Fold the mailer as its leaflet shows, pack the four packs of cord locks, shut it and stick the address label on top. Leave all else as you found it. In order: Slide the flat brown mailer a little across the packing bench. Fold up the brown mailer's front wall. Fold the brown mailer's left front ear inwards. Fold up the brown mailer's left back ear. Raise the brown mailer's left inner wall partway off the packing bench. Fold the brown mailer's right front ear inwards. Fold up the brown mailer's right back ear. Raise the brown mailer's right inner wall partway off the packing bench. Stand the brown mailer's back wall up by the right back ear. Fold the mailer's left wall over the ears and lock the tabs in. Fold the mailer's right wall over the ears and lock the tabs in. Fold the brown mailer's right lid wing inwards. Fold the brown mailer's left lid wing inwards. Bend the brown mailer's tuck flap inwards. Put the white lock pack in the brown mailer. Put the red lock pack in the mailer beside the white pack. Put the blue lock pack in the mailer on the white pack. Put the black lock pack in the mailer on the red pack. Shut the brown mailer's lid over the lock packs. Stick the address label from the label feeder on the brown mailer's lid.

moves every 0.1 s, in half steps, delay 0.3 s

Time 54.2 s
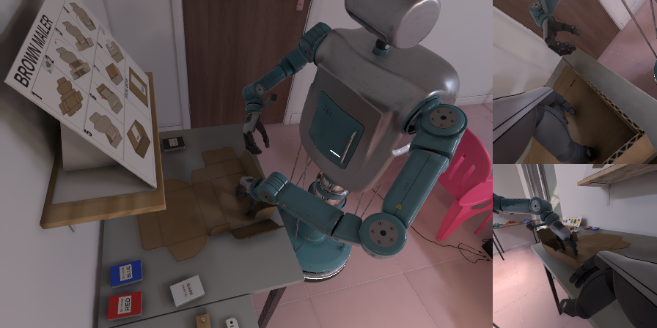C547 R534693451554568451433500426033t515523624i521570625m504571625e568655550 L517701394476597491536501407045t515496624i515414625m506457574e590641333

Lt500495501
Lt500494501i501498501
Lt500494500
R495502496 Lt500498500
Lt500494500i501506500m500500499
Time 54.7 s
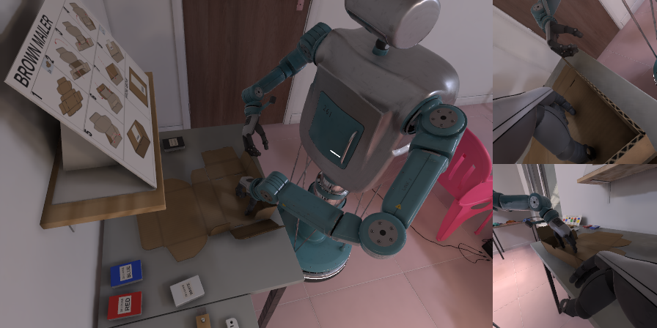C547 R534694451554568451433500426033t515523624i521570625m504571625e568656549 L517700394477597491537500407045t515495625i515414625m506457574e590641333

Lt501486500i502515499m501500497
Lt501478499i502522498
R498500499 Lt501479499i502519498m500500497
R493500495504504501500 Lt502487500i501507500m500500497
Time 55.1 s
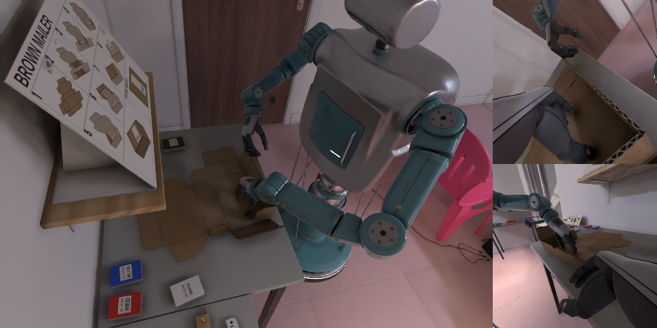C547 R534694450554569451433500426033t515523624i521570625m504571625e567656549 L517700394476597491536501407045t515495624i515415626m506456574e590641333

R478500484510514508500 Lt502495500i500497501m500500497
R465500474514524514500 Lt502498500i500493501m500500497
R457498472514530514500 Lt502500500i500491501m500500497
R457496472513530511500t500498500i500502500m500502500 Lt502502500i500490501
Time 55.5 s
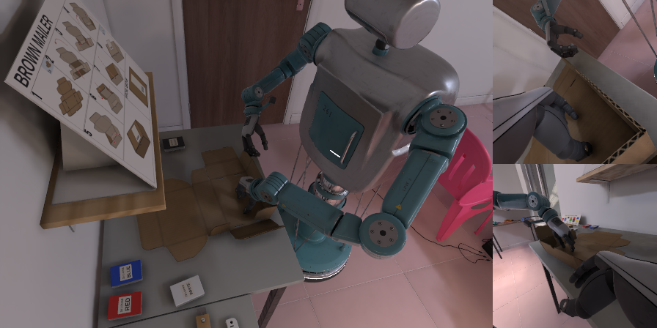C547 R533694450552570451431501428033t515523624i521570625m504571625e567656549 L516700394476597491536500407031t513488624i515427625m506456570e590641333

R458490468506530506500m499503500 Li500489501
R462488463501528503500i500502500 Lt502503501m500500502
R474490454500526500500m500503500 Li500488501m500500503
R485492446502524501500t500504500i500497500m500496500 Lt502504500m500500503
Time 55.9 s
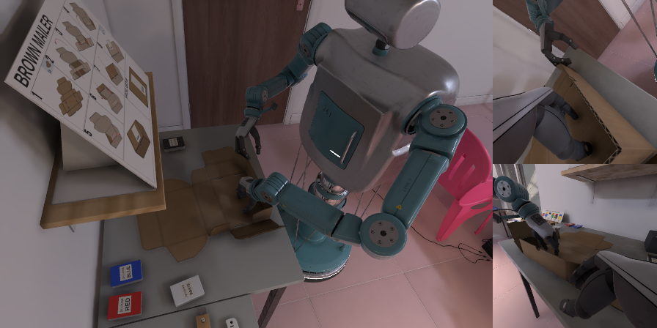C547 R524694444535579449418500443034t515522624i521571625m504571625e570663542 L516700394476597491536501407031t513488624i515427625m506456566e590641332

R499494444500520500500t500505500i500496500 Lm500500503
R507498451500512500500t500505500i501497501m500495500
R508502467500506500500t500505500i501497500m500495500 Lm500500502
R503504480t500504500i500501500m500495500 L503526497499500497500
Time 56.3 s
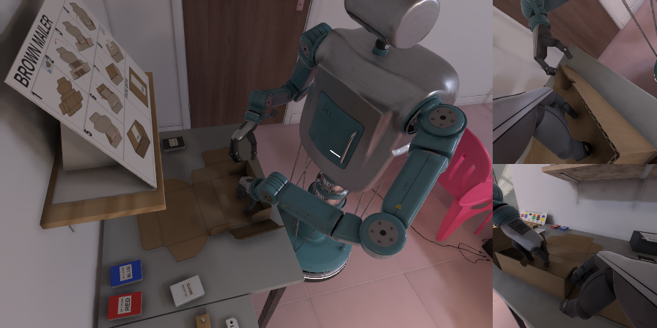C547 R519691434524579444408500460032t515523624i520568625m504571625e573673528 L516700394476597491536501407033t513488624i515424625m506456569e590641333

R499506485t500499500m500495500 Lt502504501m500500501
R499506485m500495500
R499506485m500495500 Li500490500m500500501
R500506487m500495500
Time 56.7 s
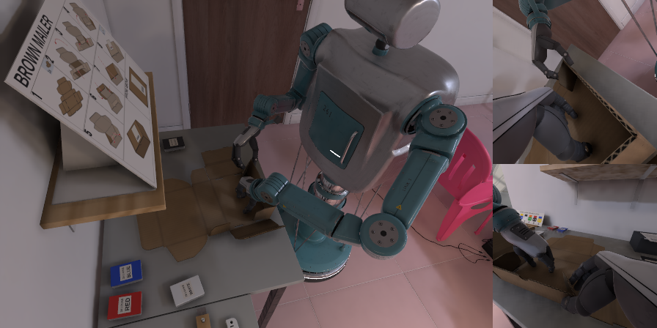C547 R521691428522579443407500464024t515527625i521567625m504565625e577677518 L516700394475597492536501407033t513488624i515424625m506457572e590641332

R500506489m500495500
R500506489t501503500m501500500
R502506490t501508498i500497499m500499499
R503504491t501509498i500496499
